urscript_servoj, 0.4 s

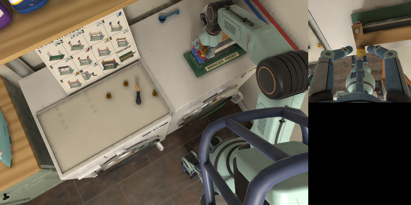R joints 14 16 99 2 57 117, 462 -111 207, 0 0 -100, -67 -74 0, 42, tips 0 -28 147, 26 15 147, -25 15 147. Torso joints 286. Base. Camera 125 349 1125, 25 -15 -96, -51 -86 0
servoj([0.2385, 0.2859, 1.7300, 0.0385, 1.0005, 2.0501])
rq_move(180)
set_thumb([0.000, -0.028, 0.147])
set_index([0.026, 0.015, 0.147])
set_middle([-0.025, 0.015, 0.147])
set_torso([0.286])
set_base([0.000, 0.000, 0.0000])

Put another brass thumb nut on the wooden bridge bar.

servoj([0.0760, 0.2259, 1.7600, 0.0130, 1.0247, 2.0405])
rq_move(181)
set_thumb([0.000, -0.028, 0.146])
set_index([0.025, 0.015, 0.147])
set_middle([-0.025, 0.014, 0.147])
set_base([0.000, 0.000, 0.0003])
